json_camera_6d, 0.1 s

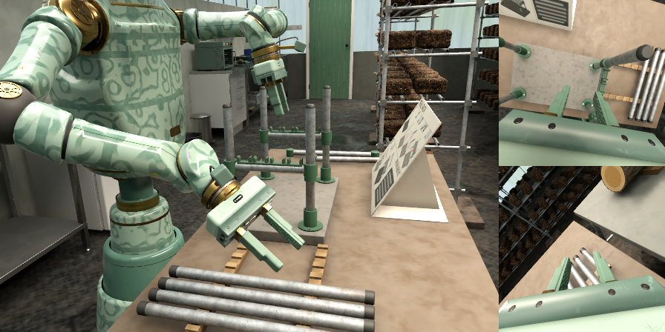R 55 132 619, 72 63 -28, -67 54 -51, 41. L 80 -142 1011, 29 94 20, -31 29 -90, 44. Base. Camera 483, -4 -95 -30
{"right": {"position": [0.055, 0.132, 0.619], "rotation": [0.165, -0.556, -0.814, -0.672, 0.541, -0.506], "gripper": 0.041}, "left": {"position": [0.080, -0.142, 1.011], "rotation": [0.905, -0.198, -0.376, -0.312, 0.289, -0.905], "gripper": 0.044}, "base": [0.000, 0.000, 0.000]}

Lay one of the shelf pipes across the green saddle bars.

{"right": {"position": [0.052, 0.133, 0.628], "rotation": [0.058, -0.457, -0.888, -0.724, 0.593, -0.352], "gripper": 0.041}, "left": {"position": [0.102, -0.184, 1.044], "rotation": [0.886, -0.224, -0.407, -0.337, 0.293, -0.895], "gripper": 0.044}, "base": [0.000, 0.000, 0.000]}
